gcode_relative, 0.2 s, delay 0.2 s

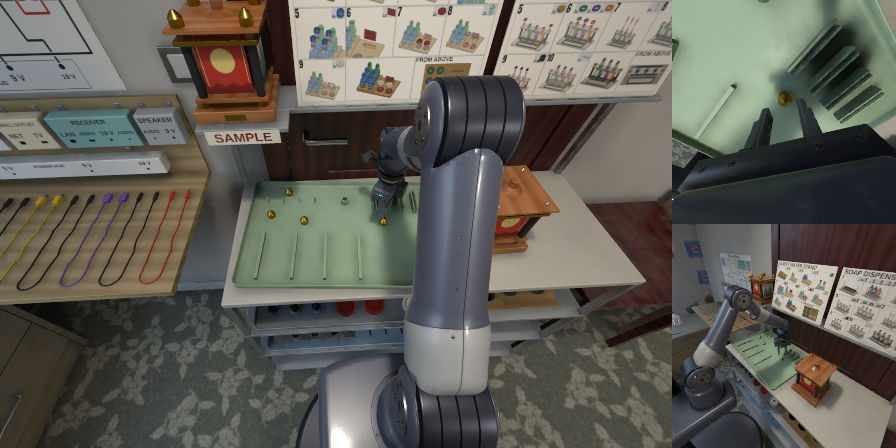R 557 -21 69, 0 -1 -100, 83 -56 1, 37. Base. Camera 17 149 691, 62 -4 -78, -6 -100 0

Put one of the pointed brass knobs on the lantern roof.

G91 G1 X0.6 Y-0.4 Z-2.0
